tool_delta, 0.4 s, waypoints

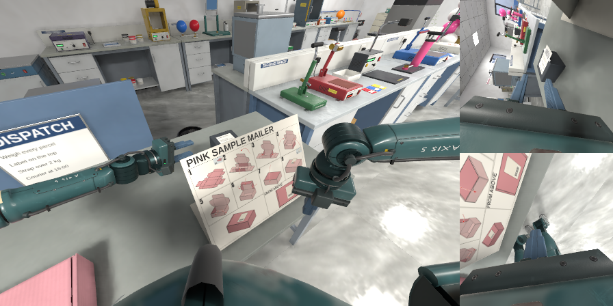R 197 397 227, 0 100 -1, 95 0 -32, 0. L -144 391 456, 66 25 71, -17 97 -18, 34. Base. Head -6 42. Camera 1359, 0 67 74, 100 0 0

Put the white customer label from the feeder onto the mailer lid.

R499500500500500500501 L500500499500500500500 B508482485
